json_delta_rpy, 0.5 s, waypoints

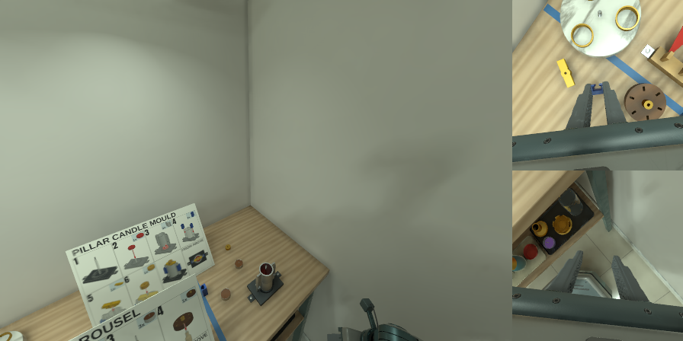R 407 -257 783, 34 16 -93, -11 -97 -20, 56. L 121 843 862, 29 -1 -96, -4 -100 0, 20. Base. Camera 142 8 1548, 89 5 -45, 6 -100 0

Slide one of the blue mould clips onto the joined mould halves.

{"right": {"position": {"x": 0.2, "y": 0.0, "z": -0.3}, "rotation": {"roll": 0.1, "pitch": 0.0, "yaw": 0.0}}, "left": {"position": {"x": 129.8, "y": -133.6, "z": 70.0}, "rotation": {"roll": -3.0, "pitch": 1.4, "yaw": -9.7}, "grip": 0.00}, "base": {"forward": 0.0, "left": -0.1, "turn_left": 0.0}}
